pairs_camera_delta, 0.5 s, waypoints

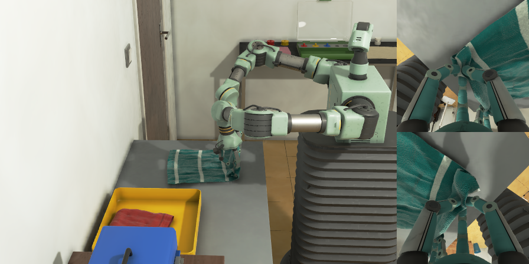R 159 60 2178, 18 89 42, 98 -13 -15, 6, tips 0 -11 146, 9 6 147, -10 5 147. L 139 131 2036, 19 88 43, -98 13 16, 8, tips 0 7 146, 10 -8 147, -14 -9 147. Base. Camera 1891, -2 -89 -45

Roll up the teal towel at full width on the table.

R: position x=-16 y=+4 z=+3 rotation rx=+0.6 ry=+2.9 rz=-9.8 grip=+28 thumb thumb_x=+0 thumb_y=+28 thumb_z=-19 index index_x=-34 index_y=-20 index_z=-33 middle middle_x=+36 middle_y=-19 middle_z=-32 | L: position x=-7 y=+5 z=+4 rotation rx=-1.7 ry=+1.5 rz=-10.3 grip=+23 thumb thumb_x=+0 thumb_y=-27 thumb_z=-20 index index_x=-33 index_y=+21 index_z=-30 middle middle_x=+35 middle_y=+21 middle_z=-30 | base forward=+0 left=+0 turn_left=+0.0
